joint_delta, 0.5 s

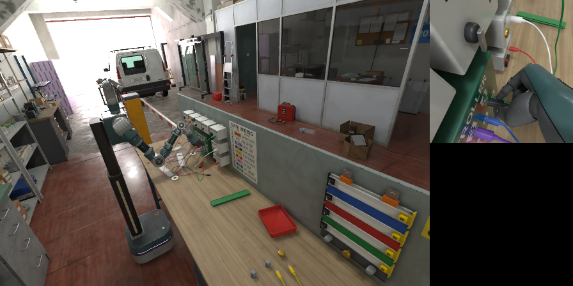R joints 25 9 -5 109 -20 -106 100, 582 -257 1032, 56 15 -82, -4 -98 -21, 1, tips 13 37 124, 16 60 126, 7 45 63, -10 43 55, -22 42 51. Torso joints 801. Base. Camera -5 -1667 1763, 40 81 -44, 86 -49 -11

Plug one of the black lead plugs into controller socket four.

R503498498493500506502499t503505498i501494498m500500500r500500500l500500500 B500500500
